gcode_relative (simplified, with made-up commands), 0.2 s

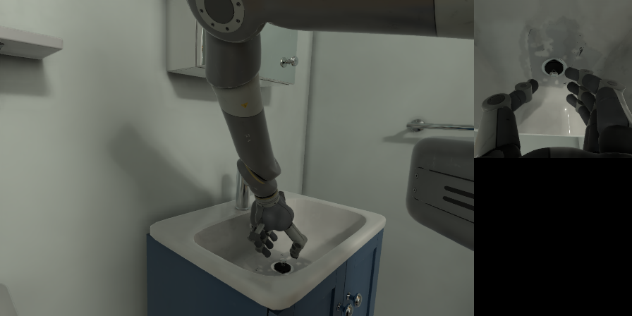R 612 166 774, 33 -32 -88, 68 73 -1, 56, tips 0 -41 176, 30 30 175, 0 39 178, -30 41 178. Camera -112 365 1132, 99 -9 -15, -9 -100 4

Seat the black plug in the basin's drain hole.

G91 G1 X-14.8 Y9.1 Z31.8 A0.1 B-0.7 C0.0 S56.6
M100 (index) 0.0 1.6 -0.1
